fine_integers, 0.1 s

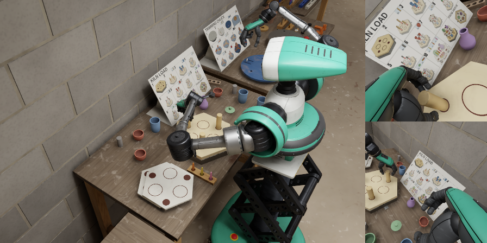R 385 -417 389, -17 30 -94, 86 51 0, 42, tips 15 18 124, 24 75 125, 6 75 126, -10 41 66, -22 39 59. L 496 4 135, -1 0 -100, -87 49 1, 44, tips 15 -16 124, 23 -75 126, 6 -75 125, -10 -41 60, -22 -40 54. Base. Camera -245 1083 1322, 43 -59 -68, -82 -58 -1
38475,-41676,38915,-14044,-24567,-2496,4188,1546,1835,12441,2385,7504,12516,586,7541,12554,-990,4050,6609,-2157,3941,5937,49567,401,13503,15814,-27080,-52,4366,1536,-1644,12414,2348,-7510,12581,647,-7511,12532,-1011,-4051,6031,-2207,-4030,5425,0,0,0

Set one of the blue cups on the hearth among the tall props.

38479,-41679,38913,-14045,-24568,-2494,4193,1557,1867,12444,2382,7509,12514,583,7547,12550,-992,4054,6624,-2119,3932,5855,49583,391,13669,15813,-27080,-51,4448,1436,-1644,12414,2348,-7710,12481,647,-7711,12532,-1016,-4035,6410,-2107,-4030,5625,3,0,-1
